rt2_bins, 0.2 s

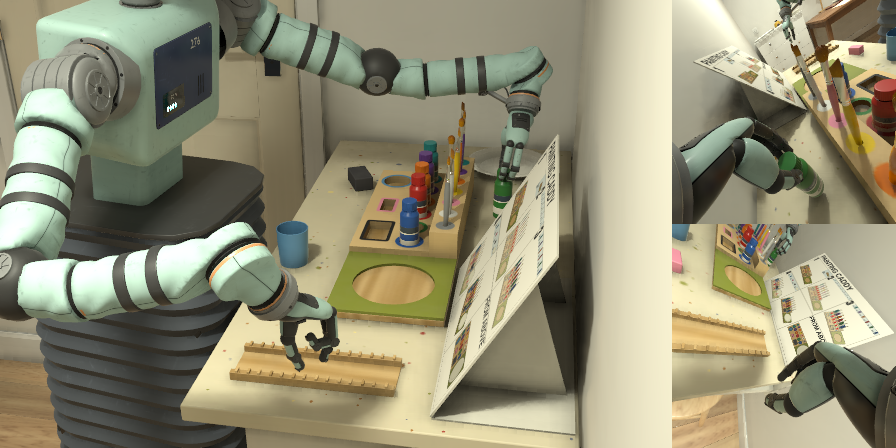R 454 -360 121, 0 0 -100, 63 77 0, 12, tips 13 22 104, 13 56 106, 5 36 62. L 565 333 114, -21 -7 -97, -33 95 0, 21, tips 13 -22 104, 18 -56 105, 4 -56 105. Base. Camera 843 -1239 780, -33 84 -44, 94 35 -3

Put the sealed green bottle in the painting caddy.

0 128 128 128 128 128 128 219 128 128 128 128 128 128 128 128 128 128 128 163 128 128 144 235 128 128 128 128 129 127 128 129 128 128 128 128
